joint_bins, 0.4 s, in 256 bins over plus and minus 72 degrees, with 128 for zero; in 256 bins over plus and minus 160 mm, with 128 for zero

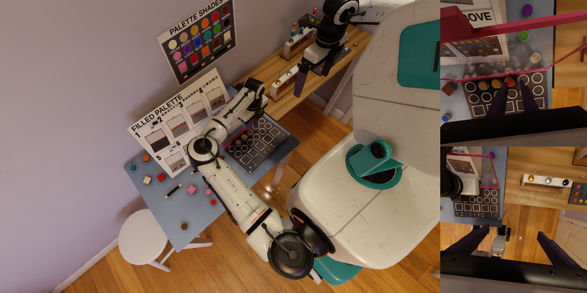R joints 113 52 -83 113 -65 107 -114, 370 -220 266, 0 0 -100, 0 -100 0, 128. L joints 92 4 -99 78 94 -82 79, 468 -31 49, 0 1 -100, 10 -100 -1, 30. Torso joints 280. Base. Camera 115 289 857, 41 -16 -90, -60 -79 -13

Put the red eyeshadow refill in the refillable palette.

127 129 128 129 127 127 128 255 131 157 128 164 126 128 135 88 132 128 128 128
